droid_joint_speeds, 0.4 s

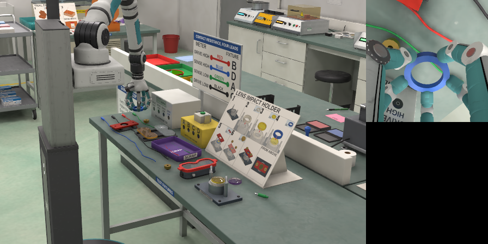R joints -51 51 110 0 18 -27, 358 367 71, 0 1 -100, 21 98 1, 51, tips 0 -34 146, 32 -11 146, 20 27 147, -19 27 146, -33 -10 146. Torso joints 855. Base. Camera -374 -2093 861, 35 88 -32, 93 -36 2

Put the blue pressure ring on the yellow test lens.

[0.40, -0.51, 0.60, 0.00, -0.08, -0.21, 0.77, 0.000, 0.000, 0.000, 0.000, 0.000, 0.000, 0.000, 0.000, 0.000, 0.000, 0.000, 0.000, 0.000, 0.000, 0.000, 0.000, 0.000, 0.000, 0.000]
